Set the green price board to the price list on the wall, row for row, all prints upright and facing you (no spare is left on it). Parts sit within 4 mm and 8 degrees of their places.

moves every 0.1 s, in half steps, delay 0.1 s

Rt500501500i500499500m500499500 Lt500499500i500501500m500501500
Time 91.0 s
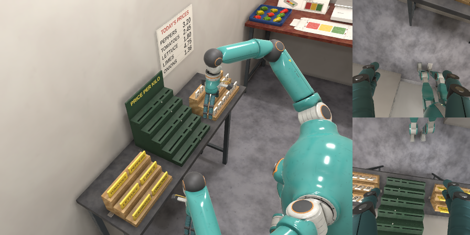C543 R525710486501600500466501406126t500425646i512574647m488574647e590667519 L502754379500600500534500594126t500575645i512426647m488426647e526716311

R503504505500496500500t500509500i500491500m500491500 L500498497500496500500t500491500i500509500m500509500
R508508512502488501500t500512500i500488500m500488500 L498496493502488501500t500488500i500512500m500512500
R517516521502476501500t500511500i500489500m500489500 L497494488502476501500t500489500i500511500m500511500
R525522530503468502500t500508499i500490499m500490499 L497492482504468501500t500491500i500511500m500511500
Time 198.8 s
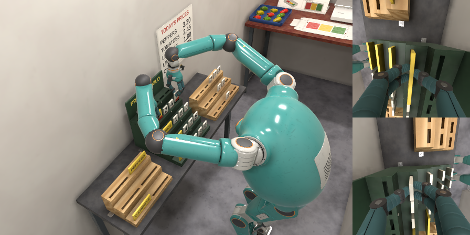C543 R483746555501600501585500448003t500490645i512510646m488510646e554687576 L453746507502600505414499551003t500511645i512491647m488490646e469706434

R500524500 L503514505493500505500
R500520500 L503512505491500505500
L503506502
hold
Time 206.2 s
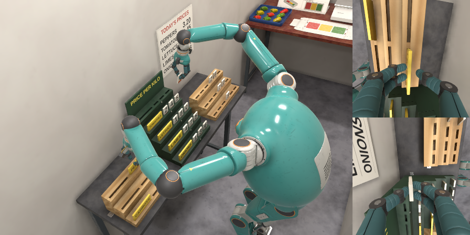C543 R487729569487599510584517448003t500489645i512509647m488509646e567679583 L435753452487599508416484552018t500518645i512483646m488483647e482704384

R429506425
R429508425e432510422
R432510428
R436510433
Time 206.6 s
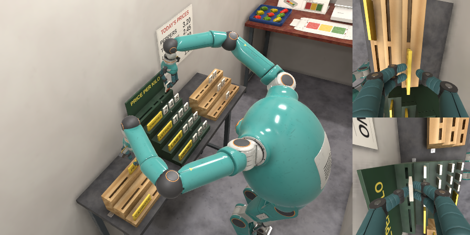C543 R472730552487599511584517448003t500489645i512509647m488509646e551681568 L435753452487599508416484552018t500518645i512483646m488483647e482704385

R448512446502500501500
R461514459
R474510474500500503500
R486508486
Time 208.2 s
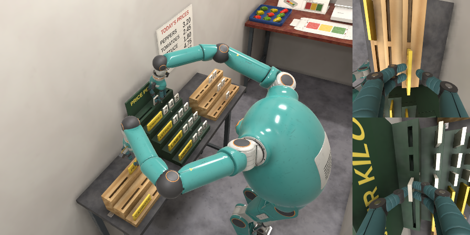C543 R458741539479597514583525450003t500489645i512509646m488509646e541688555 L436753452487599508416485552018t500518645i512483646m488483647e482704385

hold
hold
hold
Rt500507497i500495498m500495498
Rt500501500i500499500m500499500
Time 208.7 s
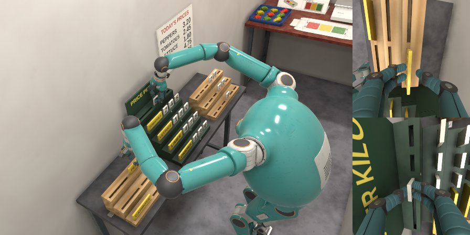C543 R457741539477596515582528450003t500488645i512509646m488509646e542687556 L435753452486599508416484552018t500518645i512483646m488483647e482704384

R499498502t500499500i500502500m500502500
Rt500498500i500503500m500503500
Rt500497499i500504500m500504500
R500496500
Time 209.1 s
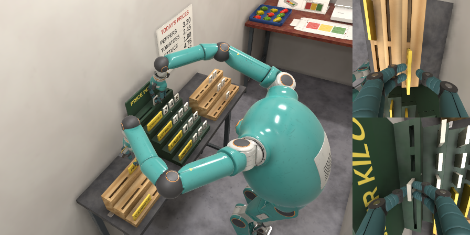C543 R457741539477596515582528450008t500486646i512511647m488511646e542687556 L435753452487599508416484552018t500518645i512483646m488483647e482704384

R502484497i500503500m500503500
R507472498t500498500i500504500m500504500
R520466511
R537470527498500499500
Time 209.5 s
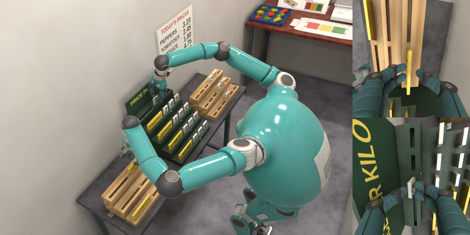C543 R458738539477596516582528450014t500483645i512514647m488514646e542685556 L435753452487599508416484552018t500518645i512483646m488483647e482704384

R558484549e551470564
R573500566498500496500
R578510572
R577516574498500496500
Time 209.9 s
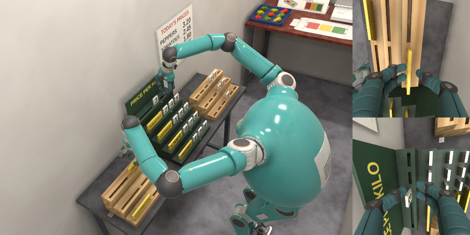C543 R469734549477596515582527450017t500483645i512517647m488517646e552680568 L435752452487599508416484552018t500518645i512483646m488483647e482704384

R575516573497500495500e572500570
R575518570497500495500e572500560
R576518571498500496500e575504557
R576520571498500496500e574512554
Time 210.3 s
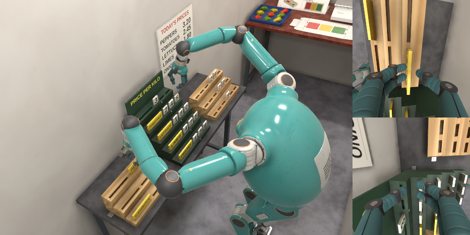C543 R486737564480597513583524449017t500482645i512517647m488517646e568680584 L435753452487599508416484552018t500518645i512483646m488483647e482704384

R575522573498500496500e578514550
R575524573498500496500e576516543
R573522571497500495500e575518537
R573524571e575520531
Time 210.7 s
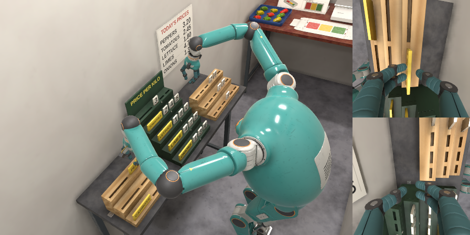C543 R503742580482598512583521449017t500482645i512517647m488517646e585683595 L435753452487599508416484552018t500518645i512483646m488483647e482704384

R575526570498500496500
R575526570499500494500
R572526567498500496500
R565526562498500496500
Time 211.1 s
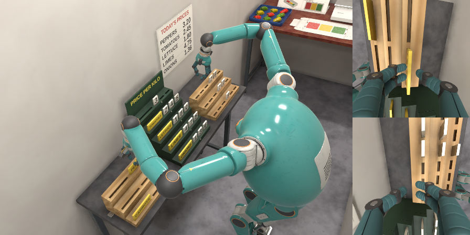C543 R519747596485598510584518449017t500482645i512517647m488517646e602688601 L435753452487599508416484552018t500518645i512483646m488483647e482704384

R553526552
R540524540500500497500
R525518523
R514512514
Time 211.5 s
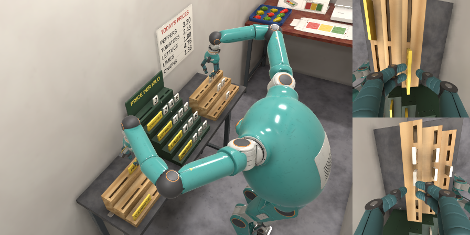C543 R531753607487599508584516449017t500482645i512517647m488517646e614693603 L436753452487599508416484552018t500518645i512483646m488483647e482704384

R505506507
hold
R500500500
hold
R500500500t500504500i500496500m500496500
R501510498498502499500i500495500
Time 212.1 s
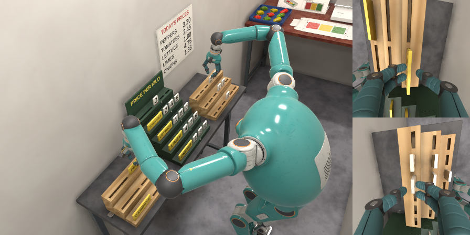C543 R533754609487599509585515449017t500482645i512517647m488517646e616693604 L435753452487599508416484552018t500518645i512483646m488483647e482704384

R501522498t500504500i500495500m500495500e496498499
R500528500t500504500i500495500m500495500
R498524499t500504500i500495500m500495500
R500518500t500504500i500495500m500495500
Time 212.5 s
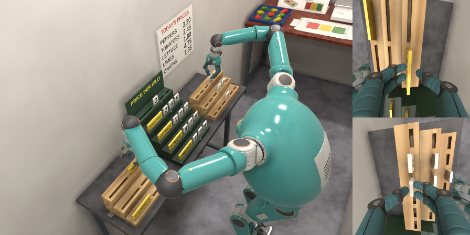C543 R533758609488599508584514448008t500487645i512512647m488512646e615693604 L435753452487599508416484552018t500518645i512483646m488483647e482704385

R500512500t500502499i500498499m500499499
R500508500t500507497i500495498m500496498
R500504500t500512494i500492496m500493496
R500492500t500513494i500491496m500491496
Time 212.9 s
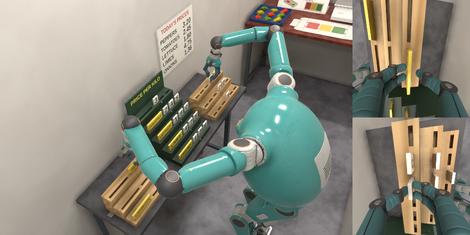C543 R533761609488599508584515448005t500488646i512510647m488510646e615694604 L436753452486599508416484552018t500518645i512483646m488483647e482704384

R500480500i500491496
R500466500
R497458498
R480454484
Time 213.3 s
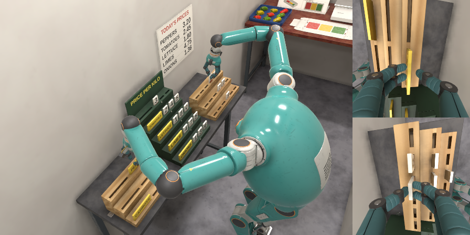C543 R533757609488599508584514448003t500489645i512509646m488509646e615693604 L435753452487599508416484552018t500518645i512483646m488483647e482704384

R461454466
R443460449e442472489
R432464441
R426468436502500501500
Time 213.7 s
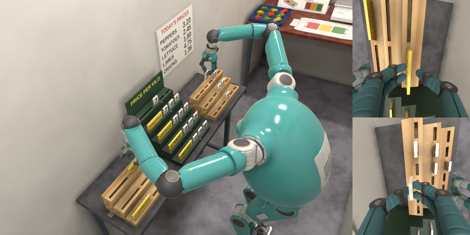C543 R526747602488599508584514448003t500489645i512509646m488510646e608689602 L435752452486599508416484552018t500518645i512483646m488483647e482704384

R424472434
R424474434e420478472
R424476434e421476465
R424476434500500503500e423480462
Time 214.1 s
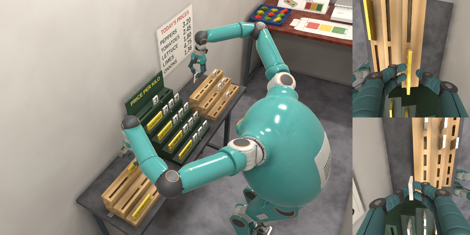C543 R509741588488599509584515448003t500489645i512509646m488510646e590684598 L435753452487599508416484552018t500518645i512483646m488483647e482704384

R424478434e421486458
R423478433e421490452
R423480433502500501500e423492446
R426482433e427494441
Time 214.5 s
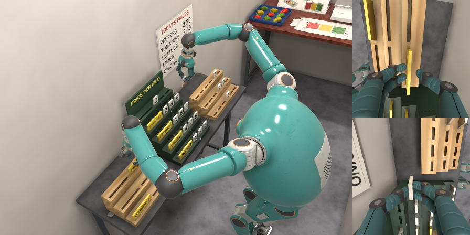C543 R493736573487599509584516448003t500489645i512509646m488510646e573681588 L435753452486599508416484552018t500518645i512483646m488483647e482704384

R426484433e427496434
R426488436
R429492441502500501500
R442500451
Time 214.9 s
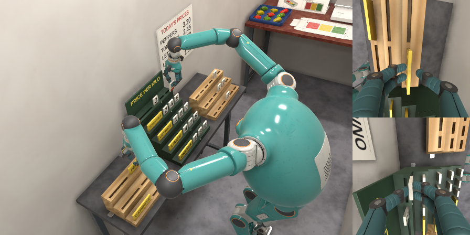C543 R476733559487599510584516448003t500489645i512509646m488510646e556680574 L435752452486599508416484552018t500518645i512483646m488483647e482704384

R456504462500500503500
R473506476
R484508488
R494506495
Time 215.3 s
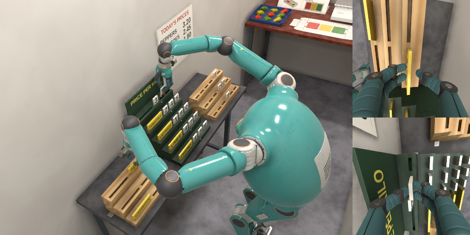C543 R466733550486599510584517448003t500489645i512509646m488510646e547684563 L435753452487599508416484552018t500518645i512483646m488483647e482704384

R498502499
hold
hold
R499502502502500501500
R498504503
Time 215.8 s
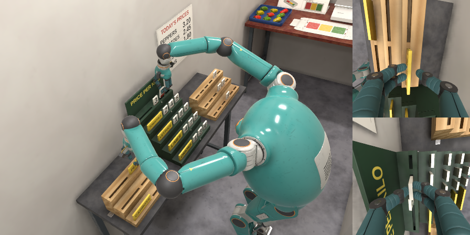C543 R465734550486598510584517448003t500489645i512509646m488510646e546684563 L435753452487599508416484552018t500518645i512483646m488483647e482704384

R498506503
R499510502
R500516500
R500520500502500501500
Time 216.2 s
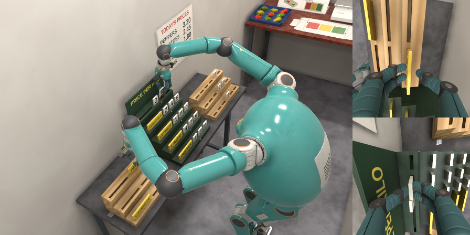C543 R465735550485598511584518448003t500489645i512509646m488510646e546685563 L435753452487599508416484552018t500518645i512483646m488483647e482704384

R499518502503500505500e508492506
R499514502507500508500e509490507
R499510502508500512500
R496512502507500511500
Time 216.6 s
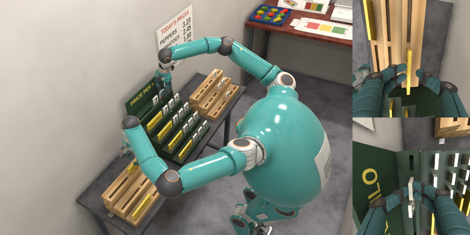C543 R465739550482597513583522449003t500489645i512509646m488510646e547684565 L435752452486599508416484552018t500518645i512483646m488483647e482704384

R498506503504500508500
hold
hold
hold
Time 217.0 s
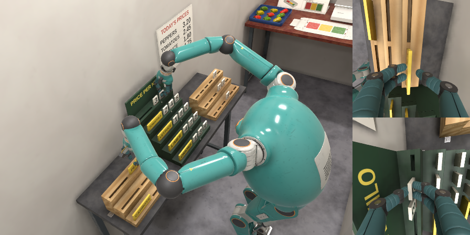C543 R464740550476596516582529450003t500489645i512509646m488509646e549684567 L436753452487599508416484552018t500518645i512483646m488483647e482704384

Rt500506497i500495498m500496499
R500500500t500501500i500499500m500499500
Rt500499500i500501500m500502500
Rt500498500i500503500m500503500
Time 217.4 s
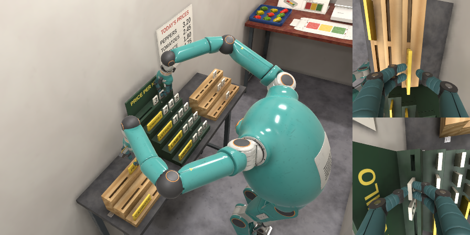C543 R464740550476596516582529450005t500488645i512510646m488510646e549684567 L435753452487599508416484552018t500518645i512483646m488483647e482704384

R499498502t500498499i500504500m500503500
R500496500i500503500
R502484497i500503500
R507472498t500497500i500504500m500504500
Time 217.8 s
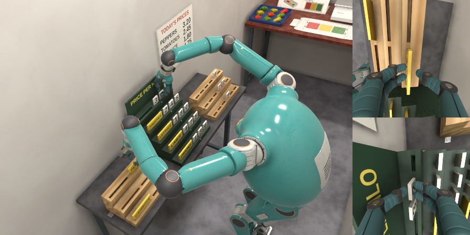C543 R464740551476596517581529450010t500485645i512513646m488512646e549683567 L435753452487599508416484552018t500518645i512483646m488483647e482704384

R523468510498500499500
R543474524
R561490539500500497500e553482550
R574508551498500496500e565484560
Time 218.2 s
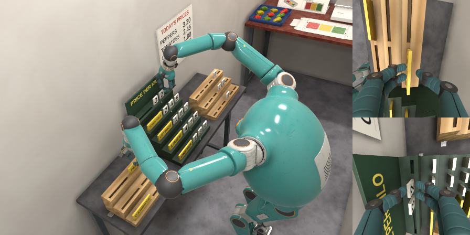C543 R469734553477596516582528450016t500483645i512516646m488516646e553680570 L435753452487599508416484552018t500518645i512483646m488483647e482704384

R580520556
R581522559498500496500
R579526558497500495500
R578526557e573508550
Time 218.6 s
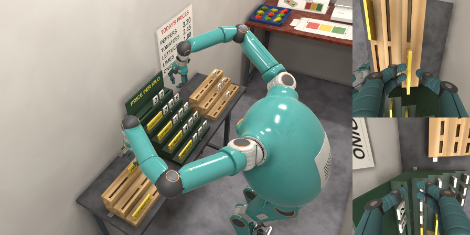C543 R486737565479597515582526449017t500482645i512517646m488516646e569679584 L436753452487599508416484552018t500518645i512483646m488483647e482704384

R578528557498500496500e576510546
R580528556498500496500e579514542
R579528558498500496500e580518538
R578530557498500496500e579520532
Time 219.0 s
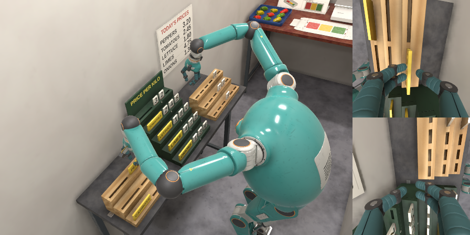C543 R503743577481597513583523449017t500482645i512517646m488516646e586682594 L435753452487599508416484552018t500518645i512483646m488483647e482704384

R578530557498500496500e580522528
R578530557498500496500e579522522
R578532557498500496500
R576532556498500496500
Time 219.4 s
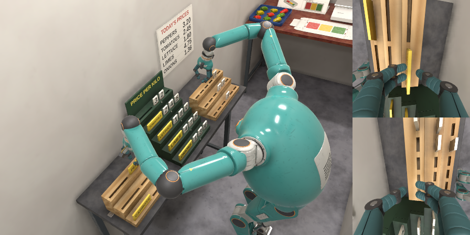C543 R521749589483598512583521449017t500482645i512517646m488516646e604686601 L435752452486599508416484552018t500518645i512483646m488483647e482704384

R576532556498500496500
R578534557498500496500
R574536554498500496500
R570534551498500496500
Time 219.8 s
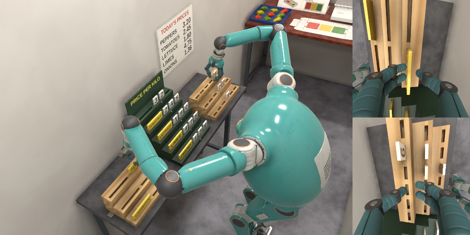C543 R537756602485598510584518448017t500482645i512517646m488516646e621693603 L435753452487599508416484552018t500518645i512483646m488483647e482704384

R559530542
R545526533498500499500
R529520521
R516514512
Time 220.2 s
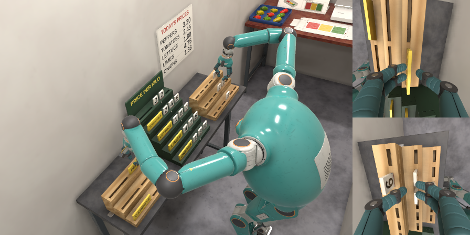C543 R551763611487599509584516448017t500482645i512517646m488516646e633698602 L436753452487599508416484552018t500518645i512483646m488483647e482704384

R506506505
R502502501
hold
hold
R498510499500500497500t500504500i500495500m500496500 L500512500t500495500i500504500m500505500
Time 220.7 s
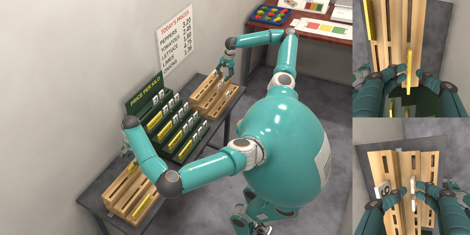C543 R553765613487599508584515448017t500482645i512517646m488516646e635698601 L435753452487599508416484552018t500518645i512483646m488483647e482704384

R498522499 L500522500
R498528499 L500528500t500495500i500504500m500505500
R498524499t500504500i500495500m500496500 L500524500t500495500i500505500m500505500
R500518500t500504500i500495500 L500518500t500495500i500505500m500505500
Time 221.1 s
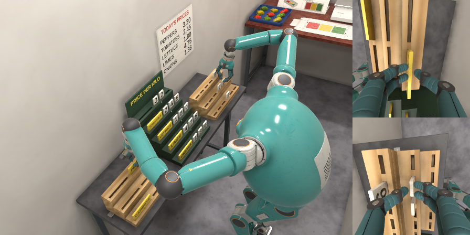C543 R553769612488599508584514448010t500486645i512513646m488513646e634699602 L435756452487599508416484552010t500514645i512486646m488487647e482705384

R500512500t500504500i500495500m500496500 L500512500t500495500i500505500m500501500
Rt500499500i500499500m500501500 Lt500499500i500501500m500501500
Rt500504498i500496498m500498499 L500502500t500494497i500503498m500505498
R499492502t500510496i500493497m500494498 L500494500t500490495i500507497m500509497
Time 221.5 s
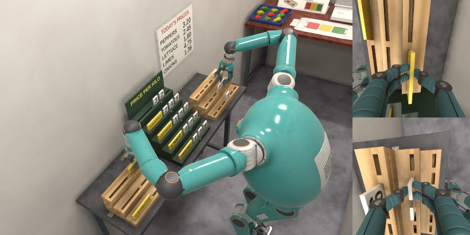C543 R553771612488599508584514448006t500487646i512510647m488511646e633699602 L436759452486599508416484552005t500512646i512489647m488489647e482705384

R499480502t500513494i500491496m500491497 L500480500t500486493i500509496m500511495
R500464500 L500464500t500487494
R498454499t500512495i500490496 L499454502i500509496m500511495
R489442494 L500442510
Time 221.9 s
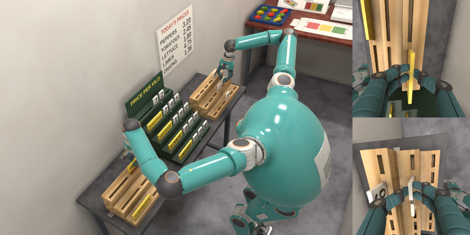C543 R553767612488599508584514448003t500489645i512510647m488510646e634699602 L436755452487599508416484552003t500510645i512490646m488490647e482705384

R476436486m500491496 L501432524501500498500
R456436472e459474503 L505432548504500498500
R439440461e442464502 L507436572
R427446454 L509448589503500500500
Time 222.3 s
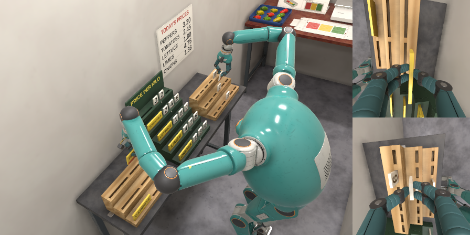C543 R547754609488599508584514448003t500490645i512510647m488510646e629695602 L436741457487599510416484552003t500510645i512490646m488490647e480702389

R422456450500500500500 L511462598503500500500
R419462448500500503500 L512470604503500500500
R419468448 L512476604503500500500
R417472447 L512482604503500500500e486486588
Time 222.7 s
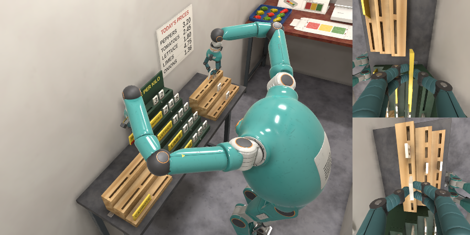C543 R531744599488599509584515448003t500490645i512510647m488510646e613688602 L438732478488599511416484552003t500510645i512490646m488490647e473701407

R416474445502500501500 L511488601504500501500
R416476445 L511492598506502499500
R416478445e414480467 L512498594
R414478447e414480460 L510504577503500500500
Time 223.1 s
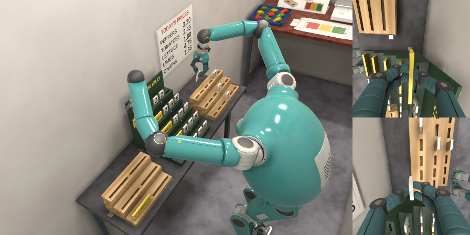C543 R512738587487599510584516448003t500490645i512510647m488510646e593683597 L441729500489598514416483552003t500510645i512490646m488490647e471699427

R414480444500500503500e415484455 L508510557
R414482444e418490452 L504510534
R416484445e419496448 L502510517
R417488447502500501500e420502444 L499506507502500501500
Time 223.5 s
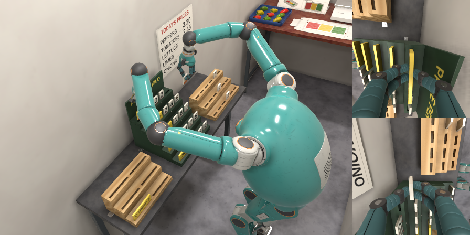C543 R494734575487599510584516448003t500490645i512510647m488510646e574679588 L443730513489598515416483552003t500510645i512490646m488490647e471699438

R422494450e425508443
R436500459e443508449
R451504469500500503500
R469506481
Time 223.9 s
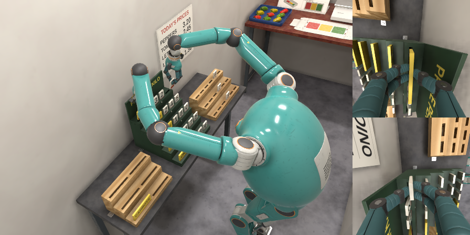C543 R477733564487599510584517448003t500490645i512510647m488510646e558680575 L443731514488598515416482552003t500510645i512490646m488490647e471699439

R485508490
R492506497
hold
hold
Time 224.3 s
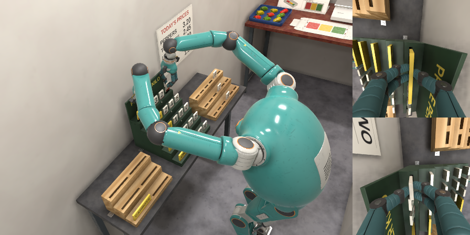C543 R472734561486598510584518448003t500490645i512510647m488510646e554682572 L443731514488598516416482552003t500510645i512490646m488490647e471699439

hold
R502504501t500510496i500489495m500490496 L500508497503502500500
R502506501500502500500 L498516496
R500508500 L498518496503502500500
